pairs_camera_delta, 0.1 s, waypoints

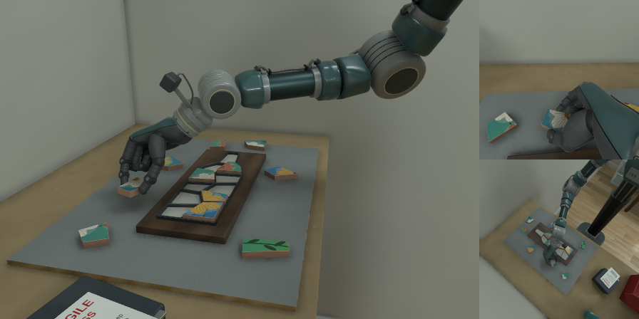R -191 42 718, -32 94 -12, -82 -21 53, 20, tips 15 21 124, 15 69 125, 7 43 68, -9 40 60, -21 39 55. Base. Camera 354, 0 -93 -36

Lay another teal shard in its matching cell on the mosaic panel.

position x=+41 y=-18 z=+11 rotation rx=+0.3 ry=+24.7 rz=+9.3 grip=-14 thumb thumb_x=+2 thumb_y=+16 thumb_z=-3 index index_x=+3 index_y=-15 index_z=-4 middle middle_x=+0 middle_y=+0 middle_z=-4 ring ring_x=+0 ring_y=+0 ring_z=-2 little little_x=+0 little_y=+1 little_z=-3 | base forward=+0 left=+0 turn_left=+0.0
